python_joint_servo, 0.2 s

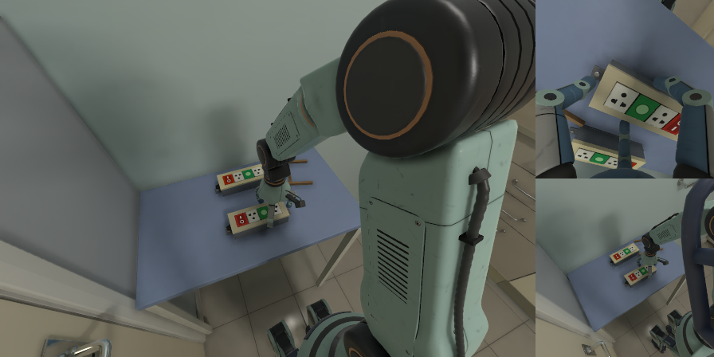R joints -1 12 122 0 36 -84, 372 6 52, -1 0 -100, 9 100 0, 91, tips 0 -53 146, 46 27 147, -46 26 147. Torso joints 236. Base. Camera 46 177 630, 60 -27 -76, -42 -91 0
arm.servo_j([-0.015, 0.215, 2.136, 0.000, 0.628, -1.469])
arm.gripper.move(0.091)
arm.move_thumb(0.000, -0.053, 0.146)
arm.move_index(0.046, 0.027, 0.147)
arm.move_middle(-0.046, 0.026, 0.147)
torso.move(0.236)
base.move(0.000, 0.000, 0.000)

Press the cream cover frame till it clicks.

arm.servo_j([-0.016, 0.185, 2.124, 0.000, 0.669, -1.467])
arm.gripper.move(0.078)
arm.move_thumb(0.000, -0.044, 0.146)
arm.move_index(0.039, 0.022, 0.147)
arm.move_middle(-0.039, 0.022, 0.147)
